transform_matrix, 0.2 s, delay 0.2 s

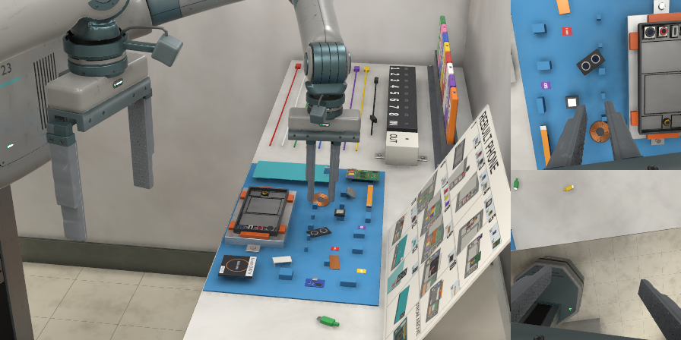R 524 -323 313, 0 0 -100, 0 -100 0, 128. L 562 273 48, -1 0 -100, -93 -36 1, 27. Base. Camera 1047 -1011 768, -39 81 -44, 90 43 -1
right matrix: 1.000 -0.001 -0.002 0.524 -0.001 -1.000 -0.001 -0.323 -0.002 0.001 -1.000 0.313; gripper: 0.128
left matrix: 0.360 -0.933 -0.012 0.562 -0.933 -0.360 -0.003 0.273 -0.001 0.012 -1.000 0.048; gripper: 0.027
base: 0.000 0.000 0.000

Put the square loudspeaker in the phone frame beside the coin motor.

right matrix: 1.000 -0.001 -0.002 0.523 -0.001 -1.000 0.000 -0.323 -0.002 0.000 -1.000 0.314
left matrix: 0.303 -0.953 -0.005 0.601 -0.953 -0.303 -0.003 0.276 0.001 0.005 -1.000 0.037
